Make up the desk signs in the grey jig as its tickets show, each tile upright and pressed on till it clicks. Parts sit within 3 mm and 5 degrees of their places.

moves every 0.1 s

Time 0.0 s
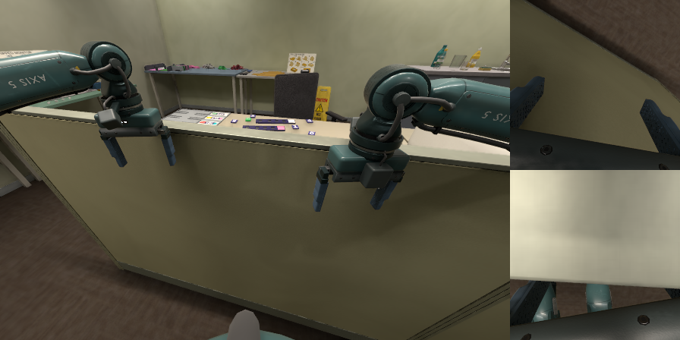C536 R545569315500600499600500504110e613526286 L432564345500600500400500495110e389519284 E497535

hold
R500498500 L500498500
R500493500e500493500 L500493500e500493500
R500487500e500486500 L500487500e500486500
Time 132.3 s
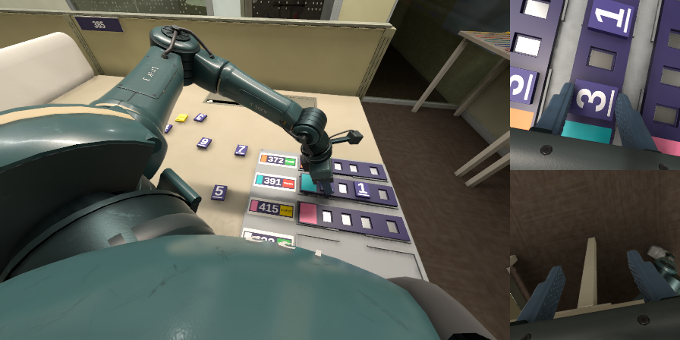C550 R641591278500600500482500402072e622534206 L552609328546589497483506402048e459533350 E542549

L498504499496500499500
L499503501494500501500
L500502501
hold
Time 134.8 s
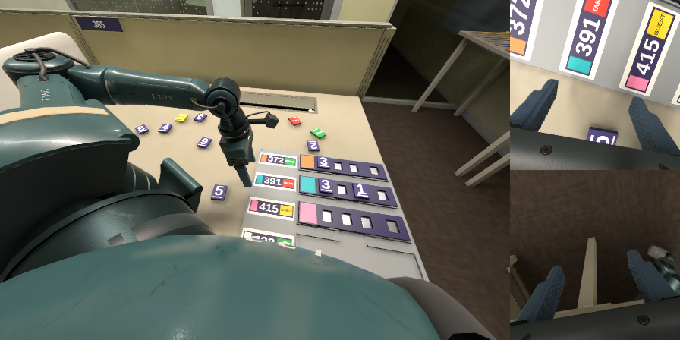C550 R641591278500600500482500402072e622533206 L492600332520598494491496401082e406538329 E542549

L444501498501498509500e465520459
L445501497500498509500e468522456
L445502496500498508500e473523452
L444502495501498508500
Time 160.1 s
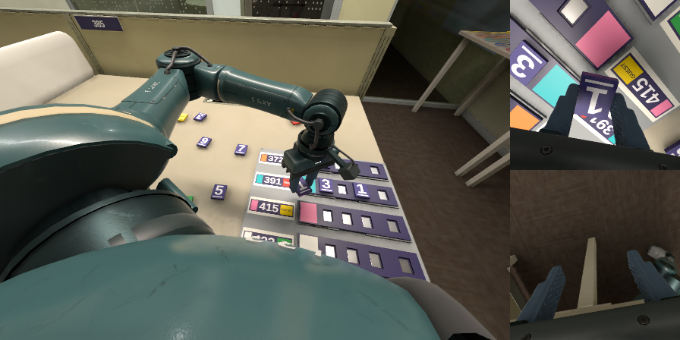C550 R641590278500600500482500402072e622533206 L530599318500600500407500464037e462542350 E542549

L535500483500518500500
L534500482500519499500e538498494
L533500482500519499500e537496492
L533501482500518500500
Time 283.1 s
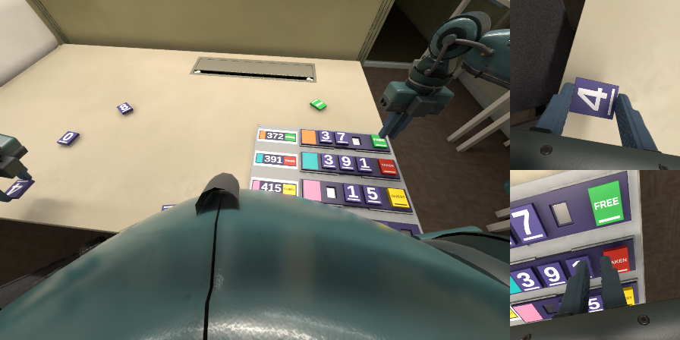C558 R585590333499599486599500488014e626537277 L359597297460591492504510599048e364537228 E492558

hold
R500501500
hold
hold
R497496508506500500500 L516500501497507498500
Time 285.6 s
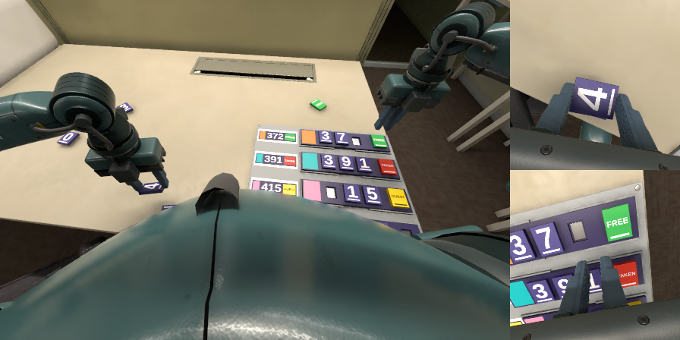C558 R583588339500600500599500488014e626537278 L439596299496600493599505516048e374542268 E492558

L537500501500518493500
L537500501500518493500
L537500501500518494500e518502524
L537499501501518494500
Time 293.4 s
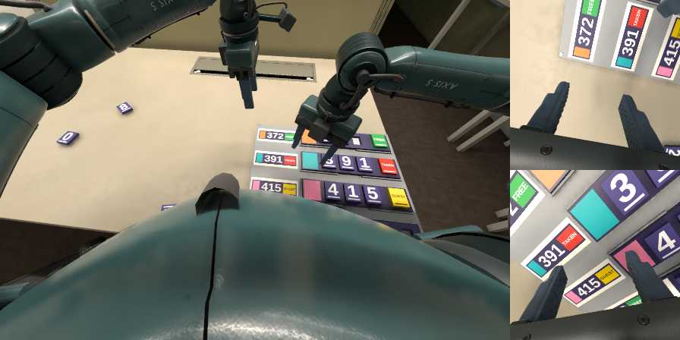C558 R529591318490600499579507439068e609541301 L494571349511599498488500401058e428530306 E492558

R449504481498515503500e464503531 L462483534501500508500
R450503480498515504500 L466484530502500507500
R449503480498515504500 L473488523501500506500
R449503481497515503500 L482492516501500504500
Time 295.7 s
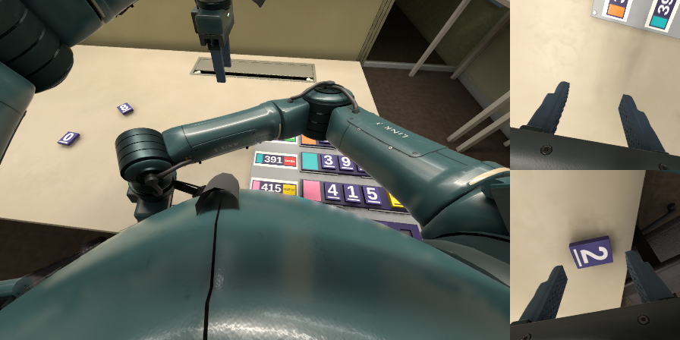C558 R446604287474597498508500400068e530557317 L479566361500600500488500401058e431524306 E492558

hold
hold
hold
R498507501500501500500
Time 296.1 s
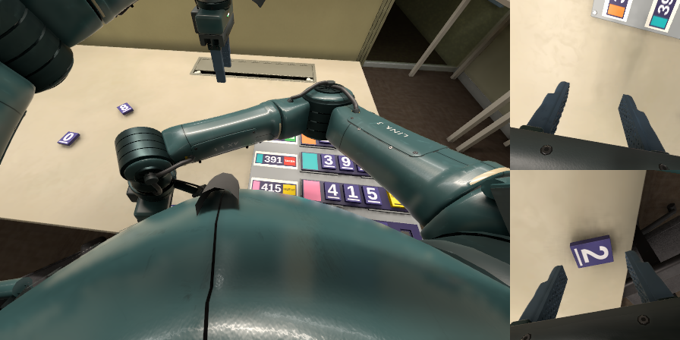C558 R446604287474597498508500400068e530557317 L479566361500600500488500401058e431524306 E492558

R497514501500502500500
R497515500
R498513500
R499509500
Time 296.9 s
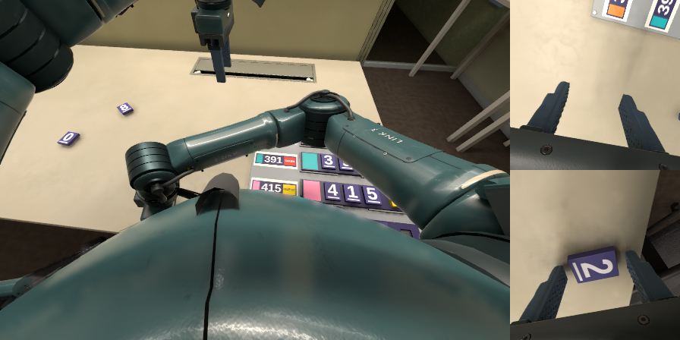C558 R445611287474597498507500400068e529560316 L479566361500600500488500401058e431524306 E492558

R500500500500500500460
R500500500500500500460
R500499500500500500460
R500499500500500500460
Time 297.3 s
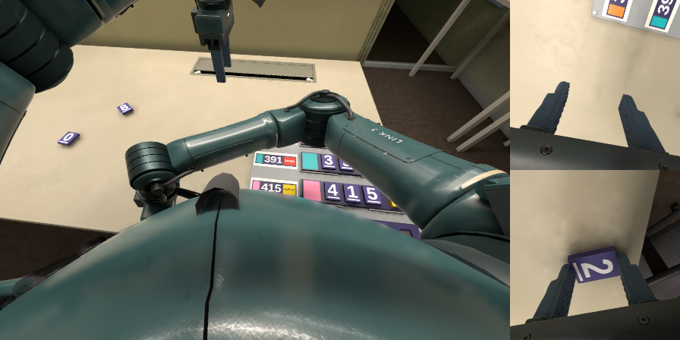C558 R445611287474597498507500400048e529560316 L479566361500600500488500401058e431524306 E492558

R500500500500500500490
R500499500500500500490
R500491500500500500490
R500484500
R500488500
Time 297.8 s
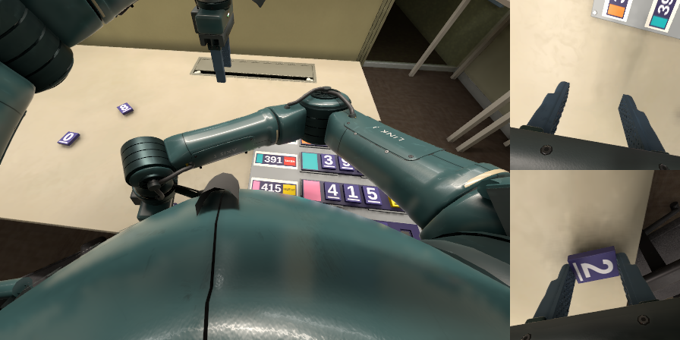C558 R445608287474597498507500400048e529558316 L479566361500600500488500401058e431524306 E492558

hold
hold
hold
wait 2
R507485503500506500500
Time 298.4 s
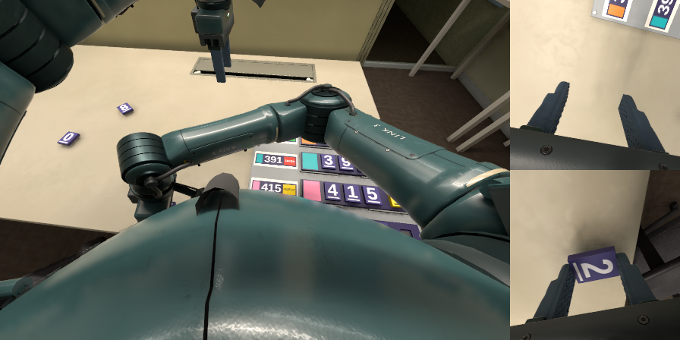C558 R446606287474597498506500400048e529558316 L479566361500600500488500401058e431524305 E492558

R515472507500511500500
R522475510500515500500 L500500500
R526487511500518500500
R527495511500519500500
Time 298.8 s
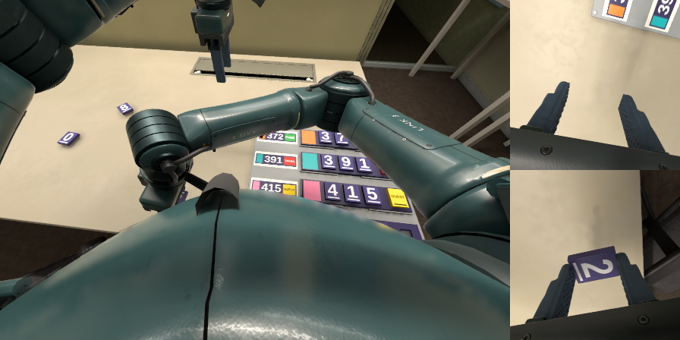C558 R455597292474596505481500402048e536554319 L479566361500600500488500401058e430524305 E492558

R526499511499519499500
R526500512499519499500
R526500512500519500500
R526500512500519500500
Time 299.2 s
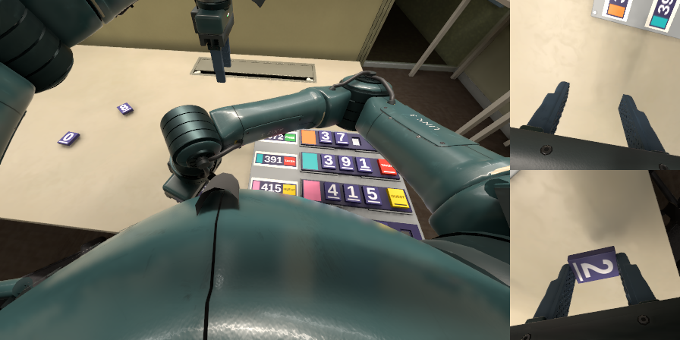C558 R467597297476596512454499411048e546555321 L479566361500600500488500401058e430524305 E492558

R527500512500519499500
R527500511500519499500
R526500511500519500500
R526500512500519500500
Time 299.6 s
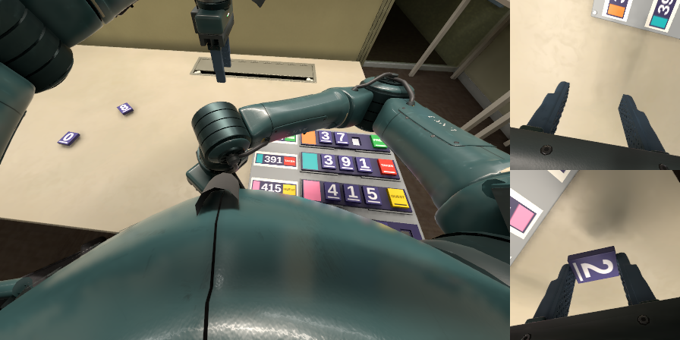C558 R477597301480597517433500426048e555556321 L479566361500600500488500401058e430524305 E492558

R526500512500519500500
R526500512500519500500e521498499
R526500512500519500500
R527500512500519499500
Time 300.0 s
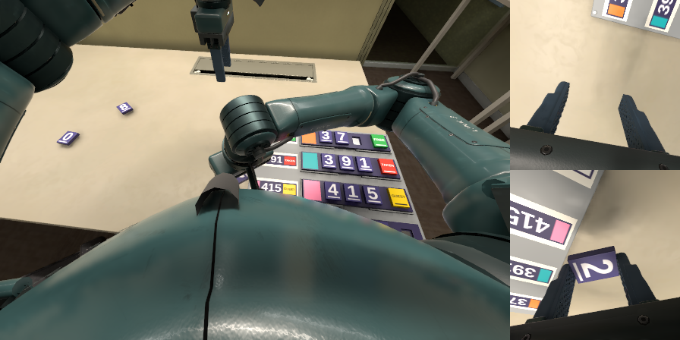C558 R490596307487596523413500451048e565555321 L479565361500600500488500401058e431524305 E492558

R527500511500519499500
R526500511500519500500
R526500511500519500500e522493496
R526500512500519500500e523485497
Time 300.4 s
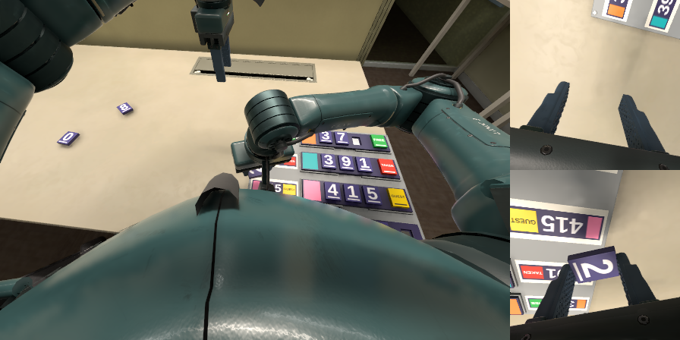C558 R502597312494596526402500478048e575555319 L479565361500600500488500401058e431524305 E492558

R526500512500519500500e523488496
R526500512499519499500
R526500512499519499500
R527500511500519500500
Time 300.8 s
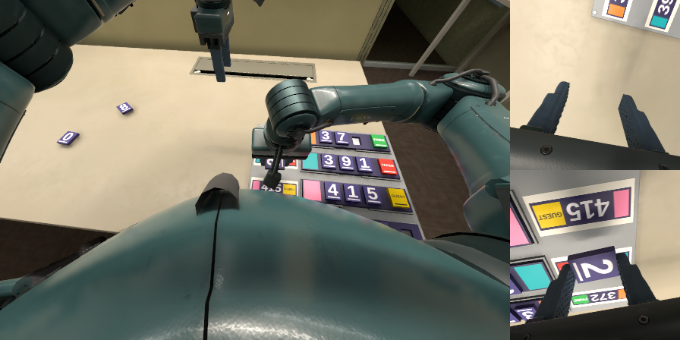C558 R513596317502597525400500507048e584552316 L479565361500600500488500401058e431524305 E492558

R527500511501519500500
R526500512500519500500
R526500512500519500500
R527500512500519500500
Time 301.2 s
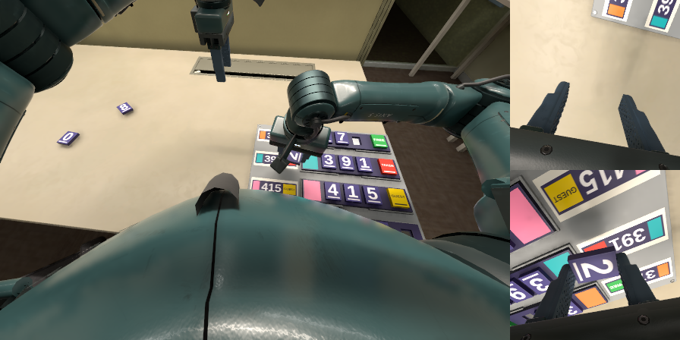C558 R525596322509597524406500535048e593551312 L479565361500600500488500401058e431524305 E492558

R526500512500519499500
R526500512500519499500
R526500511500519500500
R527500511500519500500
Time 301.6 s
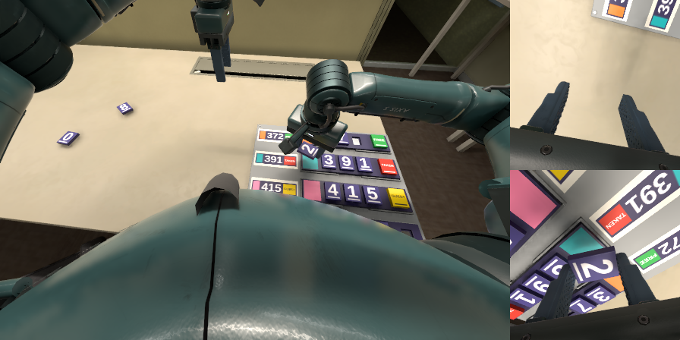C558 R535596327515597521418500558048e601551307 L479565361500600500488500401058e431524305 E492558

R527500512500518500500
R526500512500519500500
R526500512500519500500
R526500512500519500500
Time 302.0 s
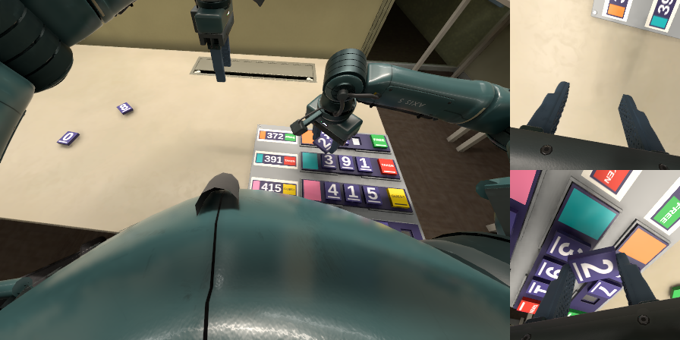C558 R546596332520597516438500578048e607550302 L479565361500600500488500401058e431524305 E492558

R526499511500519500500
R527499511500519500500e511494490
R527500512500519500500e510493491
R526500512500519500500
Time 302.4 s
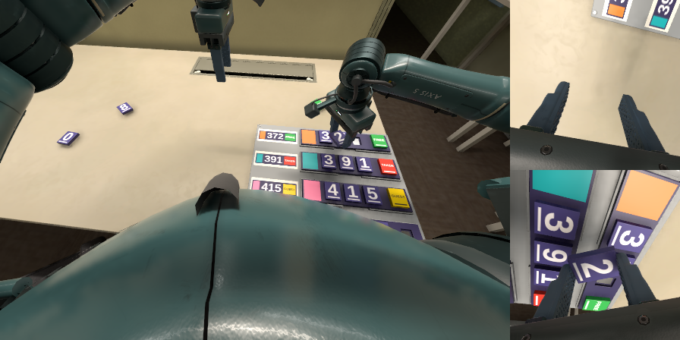C558 R559596337524597508467500594048e612547298 L479565361500600500488500401058e431523306 E492558

R526500512500519499500
R526500512500519499500
R526501511500518500500
R525503511501517500500
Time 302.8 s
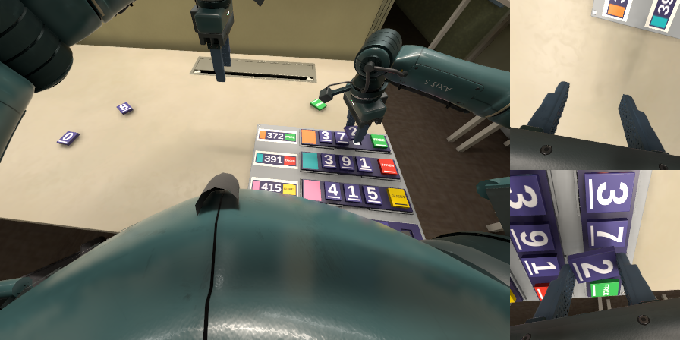C558 R571596342526597501494500600048e614547295 L479565361500600500488500401058e431523305 E492558

R523505510501516500500
R517508507500512500500
R510509505500508500500
R505507502
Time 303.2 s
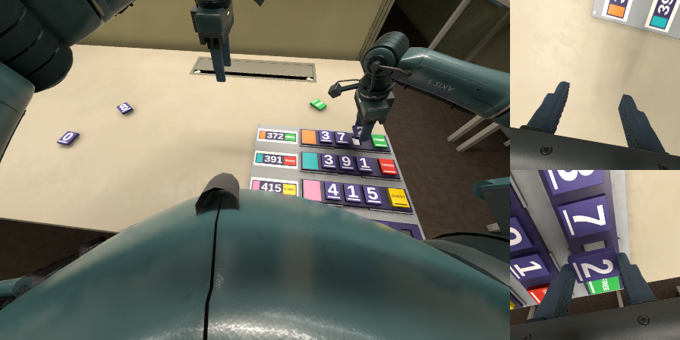C558 R577600345526597497511500599048e615547293 L479565361500600500488500401058e431523305 E492558

hold
R500500500
hold
R500500500
R502506500
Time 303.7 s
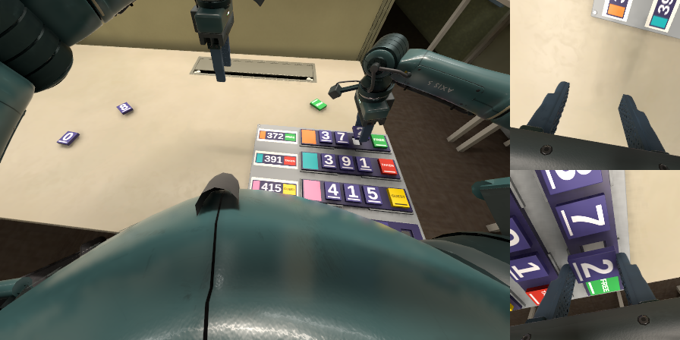C558 R577600345526597498510500599048e616547293 L479565361500600500488500401058e431523305 E492558

R503512500500501500500
R503513501
R502512500
R501508500
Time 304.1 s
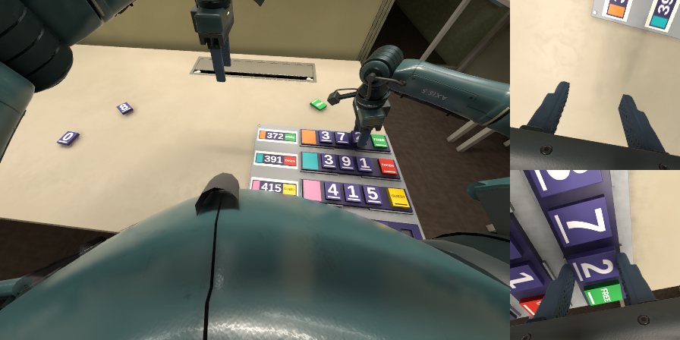C558 R579606345526597497511500599048e616549292 L479565361500600500488500401058e431523305 E492558

R500505500
R500505500
R500507499
R501510499499500500500
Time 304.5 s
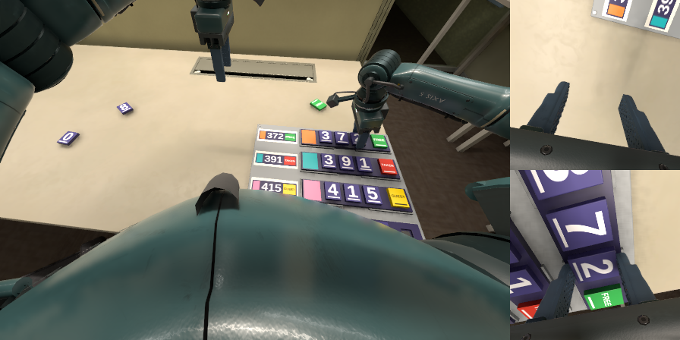C558 R579607346526596498511499599048e616549293 L479565362500600500488500401058e431524306 E492558

R502514498498500501500
R502518498
R502523497499499502500
hold
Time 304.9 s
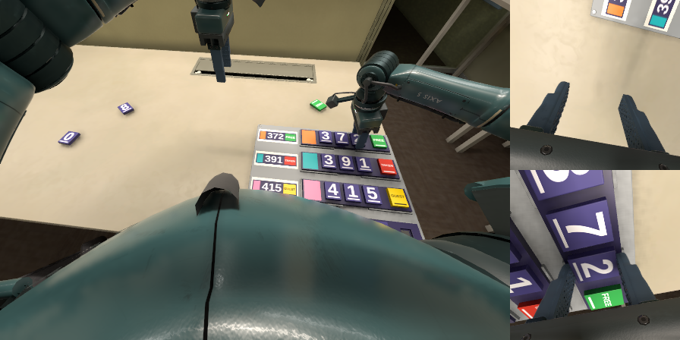C558 R579607346526596496511501599048e616550294 L479565362500600500488500401058e431524306 E492558

R503524497
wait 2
R501512499500500501500
R500502500501500501500
R500499501
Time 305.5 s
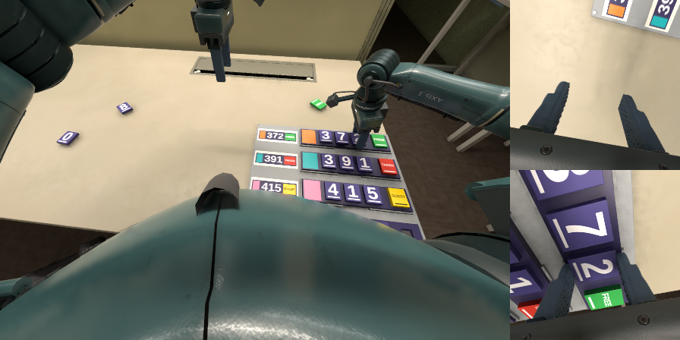C558 R579607345526596496511501599048e615549293 L479565361500600500488500401058e430523305 E492558

R500497501
hold
hold
hold
hold
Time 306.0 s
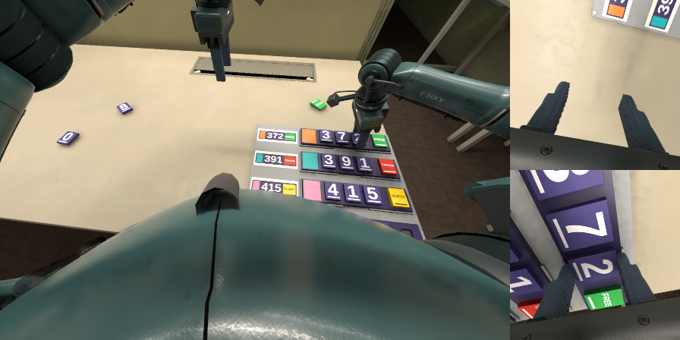C558 R579607345526597497512500599048e615549292 L479565361500600500488500401058e431523305 E492558

R500497501
hold
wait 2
R499500501
R499502501501500500510
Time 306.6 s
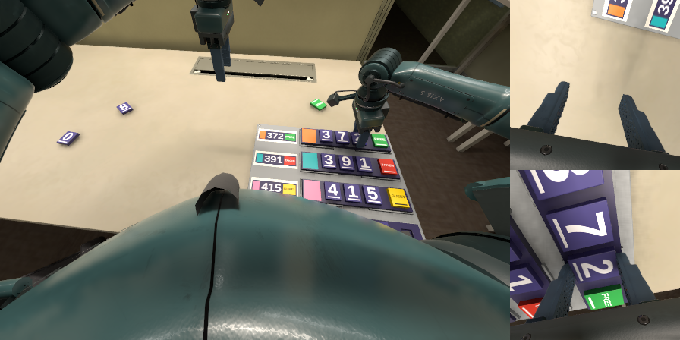C558 R579606345526597497512500599048e615549292 L479565361500600500488500401058e431523305 E492558

hold
R500501500
hold
R500500499
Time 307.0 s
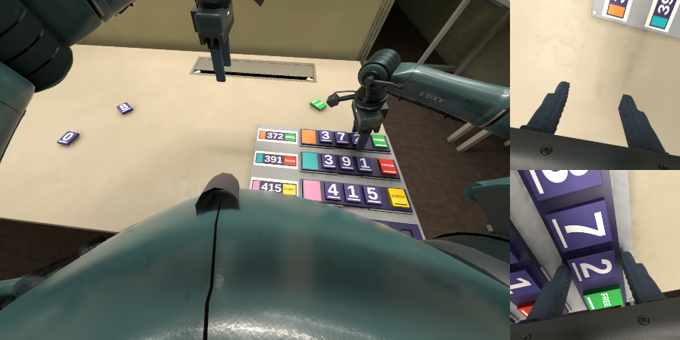C558 R579607346526597497512500599058e616550292 L479565361500600500488500401058e431523305 E492558

R500493500
R499484502500498500500
R495479511501494499500
R489478522502489498510
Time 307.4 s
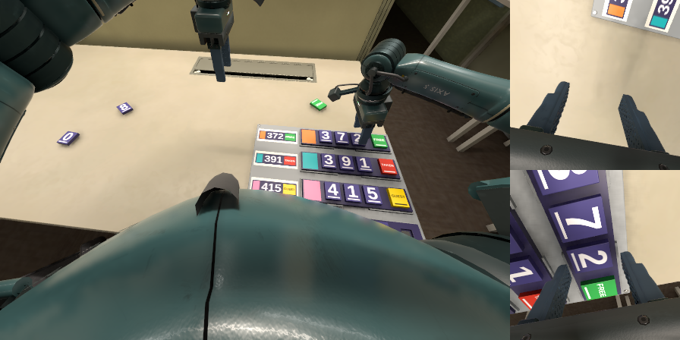C558 R578602346526597498509499600058e615548294 L479565361500600500488500401058e431523306 E492558

R485484530502485497500e483496521
R483492534502483496500e480495523
R482497536502482496500e477499523
R482499536502482495500e477500521
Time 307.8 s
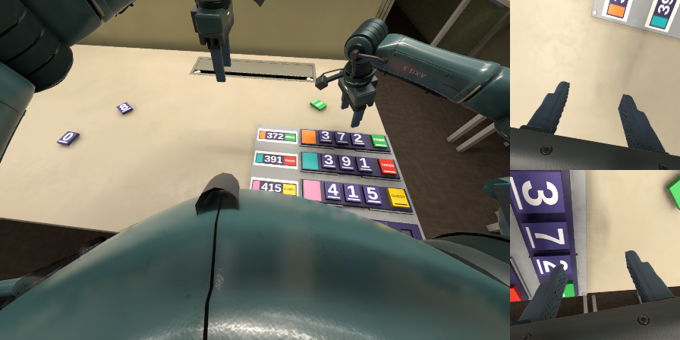C558 R571597362530595508483497598068e606547303 L479565361500600500488500401058e431523305 E492558

R482500535502482495500
R482500536503482494500
R483501536503483494500
R483502535502483494500
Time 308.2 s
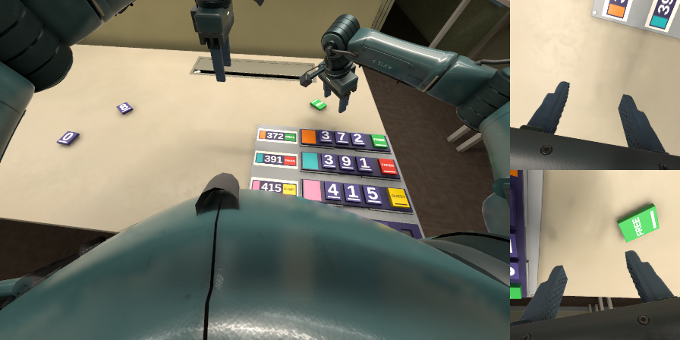C558 R563597377534592520457496590068e595547312 L479565361500600500488500401058e431523305 E492558

R483506533501484494500
R485510529501486494500
R490514520501490496500
R495515511501495498500
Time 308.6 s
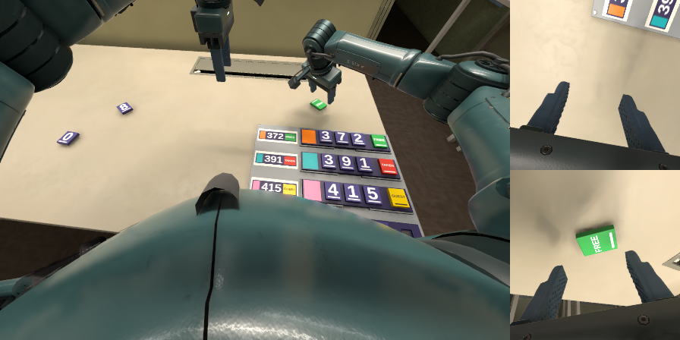C558 R557600389537589528440500580068e585547317 L479565361500600500488500401058e431523305 E492558

R498510505501498499500
hold
hold
hold
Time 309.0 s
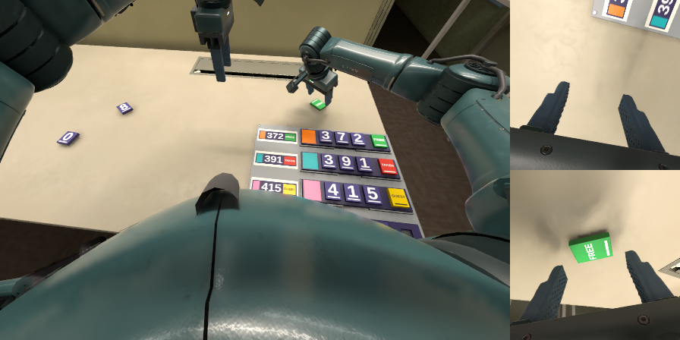C558 R556603391537588529438500579068e584549317 L479565361500600500488500401058e431523305 E492558

R503507502
R506514504
R506516503
R503513502
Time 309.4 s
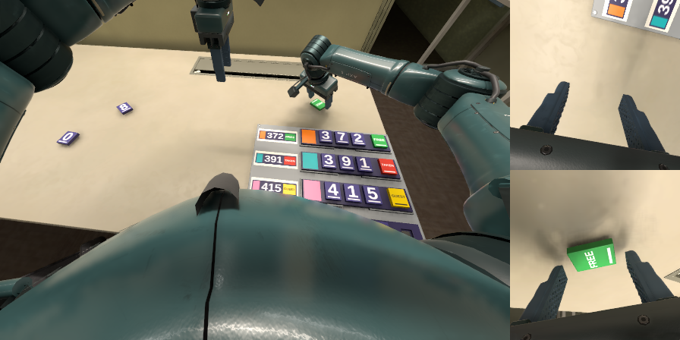C558 R558608392537588529438500579068e583550317 L479565361500600500488500401058e431523305 E492558

R501509501
R500506500
hold
hold
R500500500500500500460
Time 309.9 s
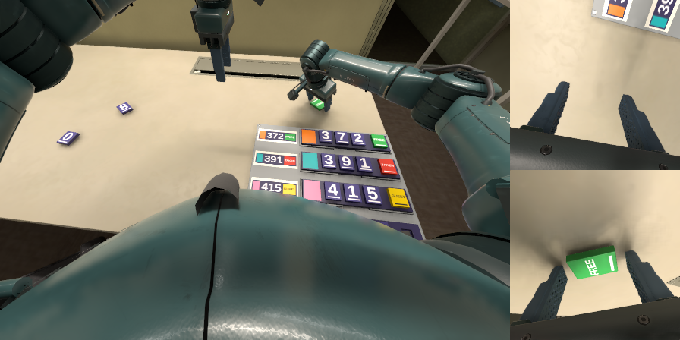C558 R558610392537588529438500579068e583552317 L479565361500600500488500401058e431523305 E492558

R500500500500500500460
R500500500500500500460
R500500500500500500460
R500500500500500500460
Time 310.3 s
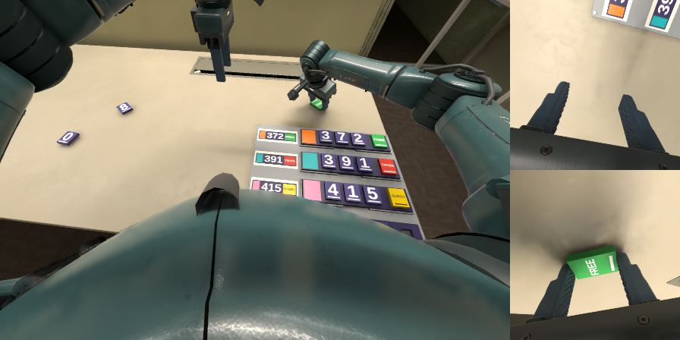C558 R558610392537588529438500579048e583552317 L479565361500600500488500401058e431523305 E492558

R500500500500500500490
R500498500500500500490
R500491500500500500490
R501483499500499500500
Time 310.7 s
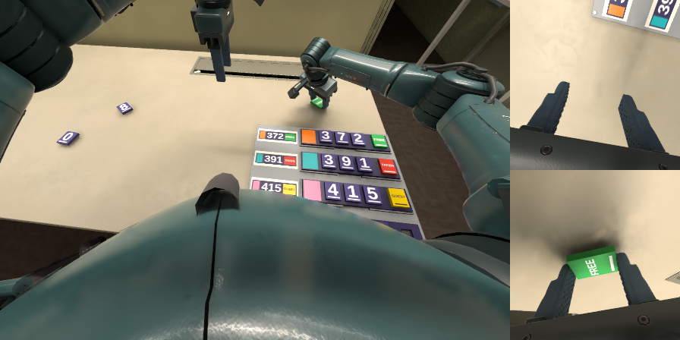C558 R558608392537588529438500579048e583551317 L479565361500600500488500401058e431523305 E492558

R502474491500495500500
R504470483500491500500
R507476475500486500500
R508487470499483500500
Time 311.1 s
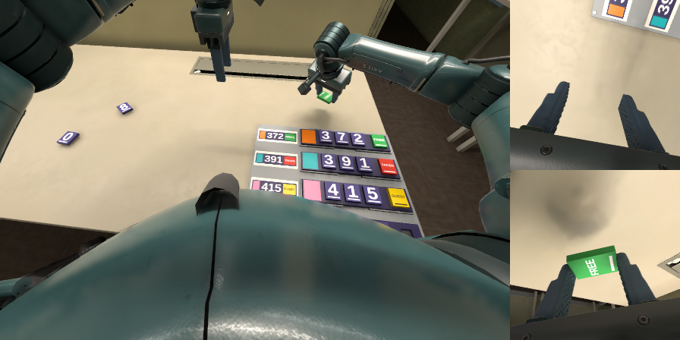C558 R561597383532588535426500567048e594546313 L479565361500600500488500401058e431523305 E492558

R508494468499482500500
R508498467500481500500
R508500467500481500500
R508501467499482500500
